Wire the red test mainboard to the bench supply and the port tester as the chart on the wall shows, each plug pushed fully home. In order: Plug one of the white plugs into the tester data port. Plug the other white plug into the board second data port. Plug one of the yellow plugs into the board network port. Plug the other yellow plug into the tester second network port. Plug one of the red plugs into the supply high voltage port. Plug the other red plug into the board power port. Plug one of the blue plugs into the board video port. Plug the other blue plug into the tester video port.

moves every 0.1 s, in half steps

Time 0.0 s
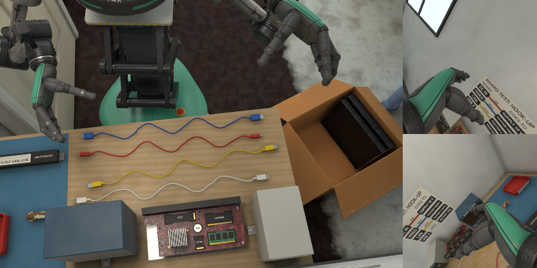C568 R431678333582526448443521420096t515488623i521606624m504606625r487607622l472604602e358725408 L544635336468522408406509534096t515512623i521394624m504394625r487393622l472396602e555706415

hold
B499503502
B497512508
L504500502 B494523516
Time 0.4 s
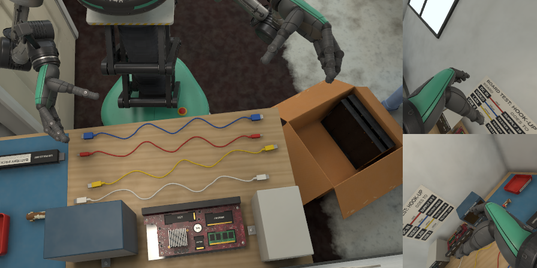C568 R435679333583525450445521419096t515488623i521606624m504606625r487607622l472604602e361725407 L547634338470522407406509533096t515512623i521394624m504394625r487393622l472396602e558706417

B491533523
B489539528
B488542529
B489539528
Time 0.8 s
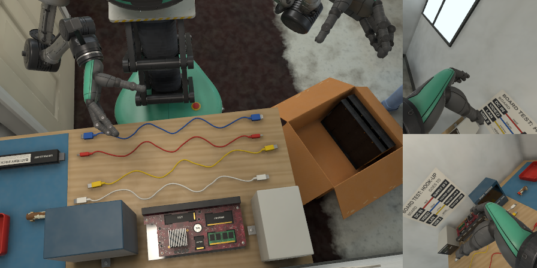C568 R464678338586526457451520415096t515488623i521606624m504606625r487607622l472604602e381725406 L575635352477522405404508525096t515512623i521394624m504394625r487393622l472396602e576706430

B490534524
B493525518
B496514510
hold
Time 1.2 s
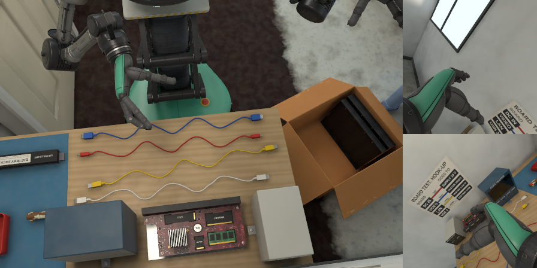C568 R478678342588526460455520413096t515488623i521606624m504606625r487607622l472604602e394725405 L589635361481522404403508521096t515512623i521394624m504394625r487393622l472396602e588706440

hold
hold
hold
hold
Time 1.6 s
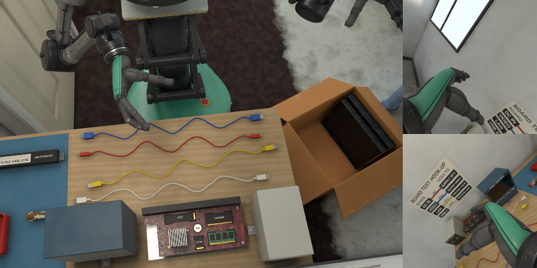C568 R477678341588526460455521413096t515488623i521606624m504606625r487607622l472604602e395725405 L588635361481522404403509521096t515512623i521394624m504394625r487393622l472396602e588706441

hold
hold
hold
Lm500502500
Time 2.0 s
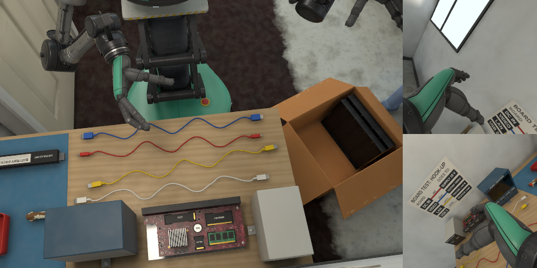C568 R477679341588526460455521413096t515488623i521606624m504606625r487607622l472604602e395725405 L588635360481522404403509521096t515512623i521394624m504394625r487393622l472396602e588706441

Li498500500m500519499r500511501l500502501
Li496500500m500544485r500542494l502524507
Li495500500m502556462r502564467l506554496
Li496500500m502543456r503553448l507562468
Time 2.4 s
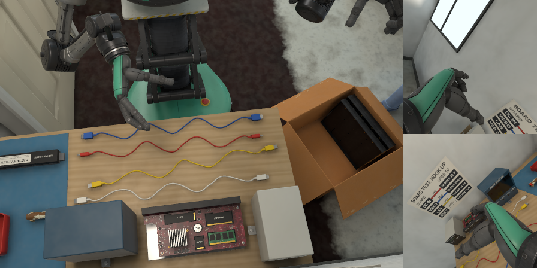C568 R477678341588526460455521413096t515488623i521606624m504606625r487607622l472604602e395725405 L588635361481522404403509521077t515512623i517395624m505446601r488448605l476435606e588706441

Lm502519467r502525452l504540454
Lm501505486l502513464
Lm500502493
Lm500500495r500500498
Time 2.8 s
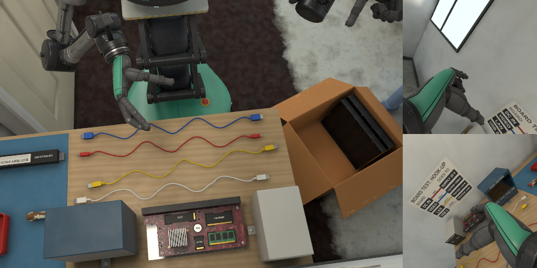C568 R477678341588526460455521413096t515488623i521606624m504606625r487607622l472604602e395725405 L588635361481522404403509521072t515512623i515395624m506457578r490460567l478461564e588706441

Rm500498500 Lr500500499l501500498
Ri498500500m500481499r500489501l500498501
Ri496500500m500456485r500458494l502476507 Ll500500498
Ri495500500m502444462r502436467l506446496 Ll500500498
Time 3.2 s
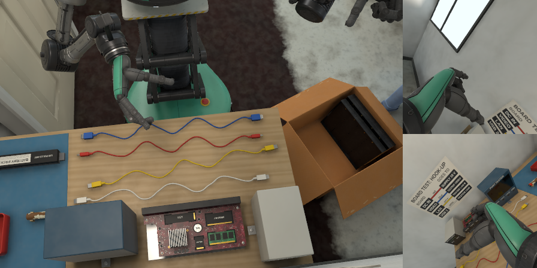C568 R477678341588526460455521413087t515488623i518605624m504574618r487580621l473591608e395725405 L588635360481522404403509521072t515512623i515395624m506456574r490460566l479461562e588706441

Ri496500500m502457456r503447447l507438468
Rm502480467r502475452l504460454 Ll500500498
Rl502487464
Rm500498493
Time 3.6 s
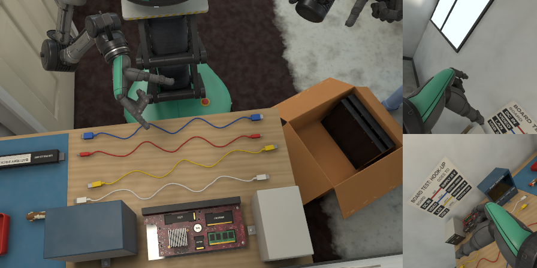C568 R477678341588526460455521413071t515488623i515605624m506543578r490540568l478539564e395725405 L588635361481522404403509521072t515512623i515395624m506456574r490460566l478461560e588706441

Rm500500495r500500498
Rl501500498 L498500500
L494502494502502498500
Rl500500498 L486506486504504496500
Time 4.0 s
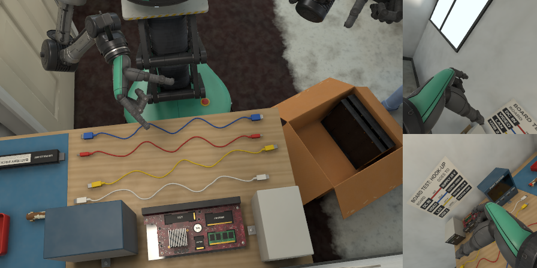C568 R477678341588526460455521413072t515488623i515605624m506543574r490540567l479539562e395725405 L587635360481523405403509522072t515512623i515395624m506456574r490460566l478461559e588705440

Rl500500498 L477510477508508494500e498496486
L467514469512512492500e494494480
Rl500500498 L457520459514514490500e495492476
L445524455516516486500e495490476
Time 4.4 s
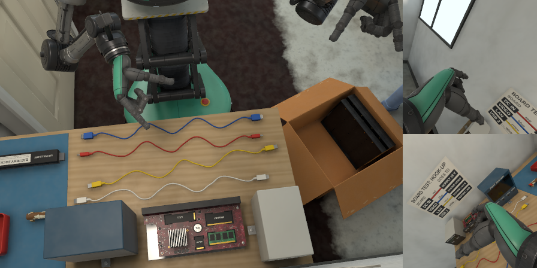C568 R477678341588526460455520413072t515488623i515605624m506543574r490540567l478539560e394725405 L579639352474533409406513531072t515512623i515395624m506456574r490460566l478461559e588704437

L435532451520520484500e495488472
L427532448522522481500e495482468
L419540446525524477500
L413544446525526475500
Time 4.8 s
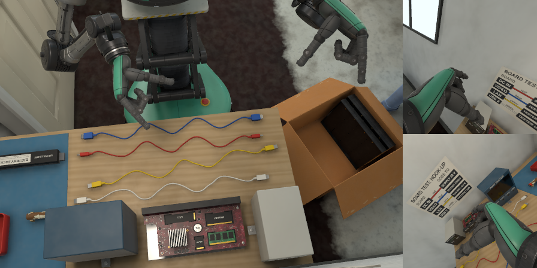C568 R477679341588526460455521413072t515488623i515605624m506543574r490540567l478539559e395725405 L563648342467552421415520549072t515512623i515395624m506456574r490460566l478461559e586700430

L407550450527528471500
L405556456529528467500e491472464
L407560460529528463500e493466466
L413566466529528461500e491464468
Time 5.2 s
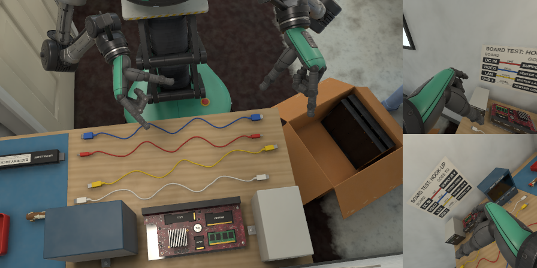C568 R477679341588526460455521413072t515488623i515605624m506543574r490540567l478539559e395726405 L543661333470575441433527569072t515512623i515395624m506456574r490460566l478461559e584694422

L419570472529528457500e489464468
L428574478529526455500e489460470
L438576485531524455500e491460472
L452574489529522455500e489458474
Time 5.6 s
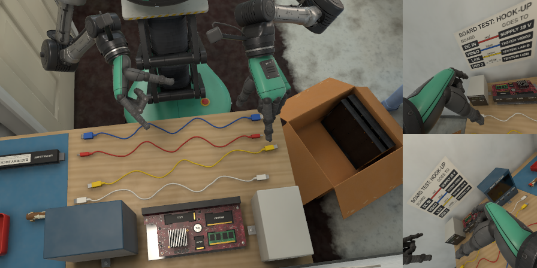C568 R477679341588526460455521413072t515488623i515605624m506543574r490540567l478539559e395725405 L529678330489593464457529586072t515512623i515395624m506456574r490460566l478461559e582686415

L468574491529520453500e490458478
L484570496527516453500e490458480
L496566498525514455500e490460484
L508560500525512457500e492460488
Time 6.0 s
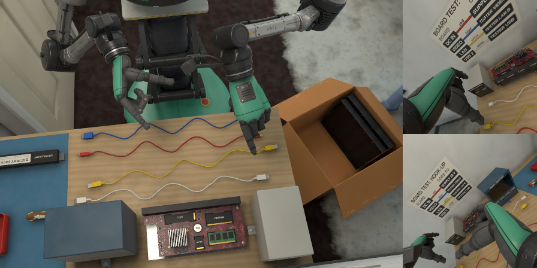C568 R477678341588526460455521413072t515488623i515605624m506543574r490540567l478539559e395726405 L528693329519596482477522595072t515512623i515395624m506456574r490460566l478461559e579678411

L518552500523508459500e490460488
L526544503521506462500e494466492
L530536503519504466500e494468494
L534530503519504470500e498472498
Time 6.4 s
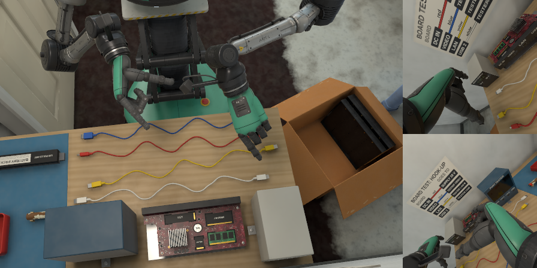C568 R477678341588526460455521413072t515488623i515605624m506543574r490540567l478539559e394725405 L534702330544589495485513598072t515512623i515395624m506456574r490460566l478461559e578670409

L532522503515502474500e494474496
L528518505512500478500e494480496
L524510503508500482500e496484498
L518508502506500488500e496488498
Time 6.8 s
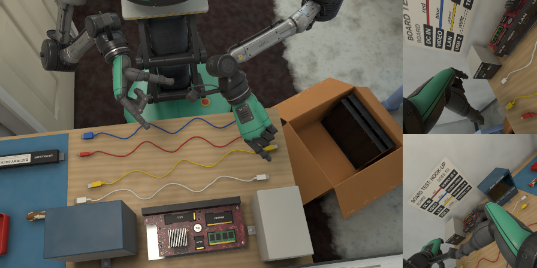C568 R477678341588526460455521413072t515488623i515605624m506543574r490540567l478539559e394725405 L541705331557582502487507599072t515512623i515395624m506456574r490460566l478461559e577666409

L510504502504500494500
hold
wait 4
L502498500
hold
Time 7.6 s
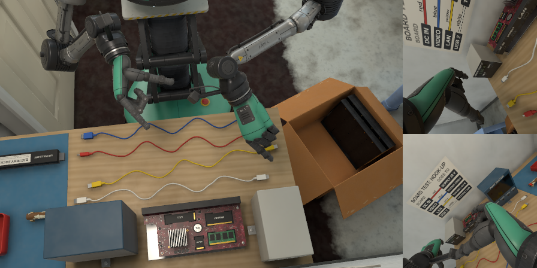C568 R477679341588526460455521413072t515488623i515605624m506543574r490540567l478539559e394725406 L542706331559581503487505599072t515512623i515395624m506456574r490460566l478461559e577665409

hold
hold
R494504496500498506500t500505501i500490501 L500514494t500495501i500510501
R486510492502496514500t500510501i500485501 L502532488t500490502i500515502
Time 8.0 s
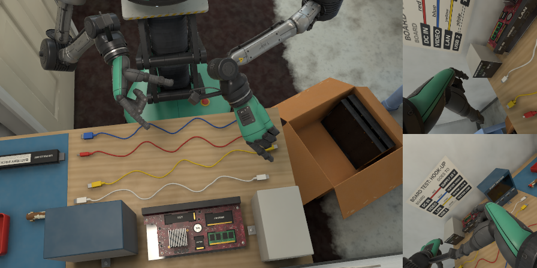C568 R476679341588528461455519413066t515490624i515600625m506543574r490540567l478539559e394725405 L542707330558581503487506599067t515510624i515400625m506456574r490460566l478461559e577665408

R476518483502494522500t500511501i500484501 L502554478500500498500t500489501i500516501
R468522479503492530500t500513500i500487500 L503568472t500487500i500513500
R465526477503490534500t500512500i500486500 L505580468t500490500i500511500
R463528477503490536500t500513500i500487500 L505586468t500489500i500512500e482530486
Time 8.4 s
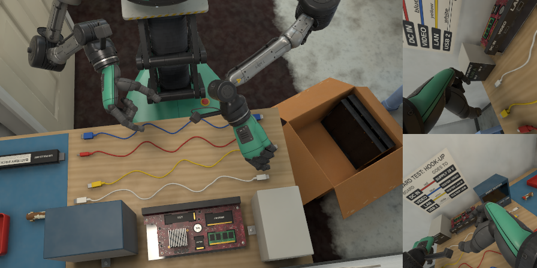C568 R470685336582548467457511410041t515506624i515581625m506543574r490540567l478539559e388720404 L543722324559581503487505599044t515495624i515417625m506456574r490460566l478461559e574671406

R465530477503490536500t500513500i500488500 L505582472t500488500i500512500e482528486
R465530475503490538500t500512500i500488500 L503570476t500489500i500512500e482526488
R465530475503490538500t500510500i500496500 L502552484t500490500i500505500
R463528475503490536500t500509500i500496500 L502536490t500491500i500504500
